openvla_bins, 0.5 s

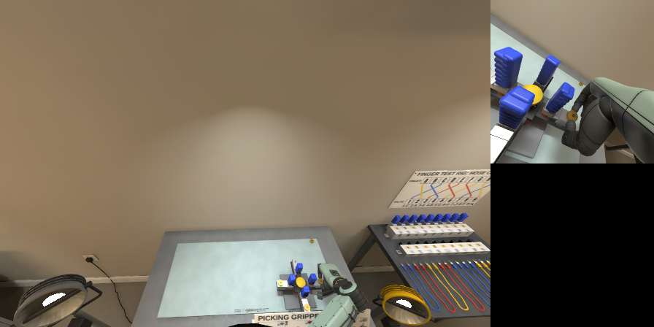R 365 569 848, 0 80 60, 9 -60 80, 10, tips 23 35 129, 24 75 131, 8 54 84, -14 50 75. Base. Camera 1071, 0 -80 -60

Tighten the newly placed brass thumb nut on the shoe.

128 128 128 128 128 128 21 115 129 128 139 126 128 128 128 128 128 128 128 128 128 128
